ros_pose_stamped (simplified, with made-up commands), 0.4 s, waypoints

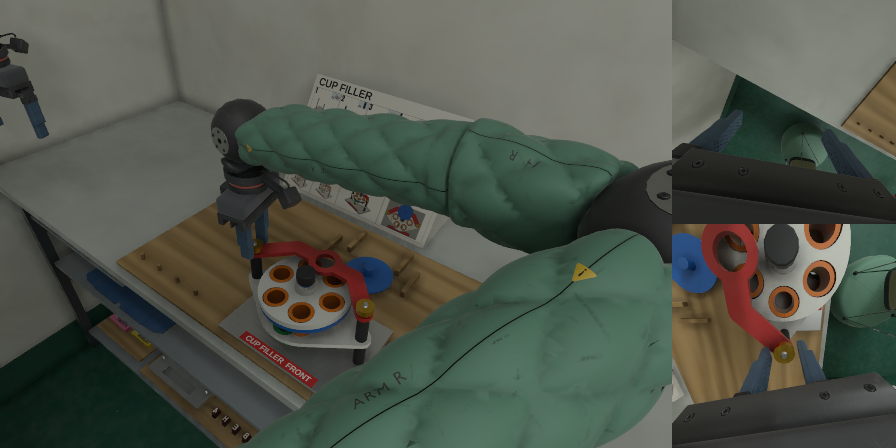R 647 -156 161, 0 0 -100, -100 7 0, 36. L 714 405 237, 0 0 -100, 0 -100 0, 110. Base. Camera 167 -450 647, 75 24 -62, 33 -94 4
right_pose: {position: {x: 0.6473, y: -0.1557, z: 0.1612}, orientation: {x: 0.680, y: -0.733, z: 0.000, w: 0.001}}
right_gripper: {position: 0.0362}
left_pose: {position: {x: 0.7139, y: 0.4049, z: 0.2372}, orientation: {x: 1.000, y: 0.000, z: -0.001, w: 0.000}}
left_gripper: {position: 0.1100}
base: {forward: 0.0000, left: 0.0000, turn_left: 0.000}

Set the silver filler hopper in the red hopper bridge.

right_pose: {position: {x: 0.6539, y: -0.1828, z: 0.1867}, orientation: {x: 0.681, y: -0.732, z: 0.000, w: 0.001}}
right_gripper: {position: 0.0432}
left_pose: {position: {x: 0.7138, y: 0.4049, z: 0.2372}, orientation: {x: 1.000, y: 0.000, z: -0.001, w: 0.000}}
base: {forward: 0.0000, left: -0.0001, turn_left: -0.001}
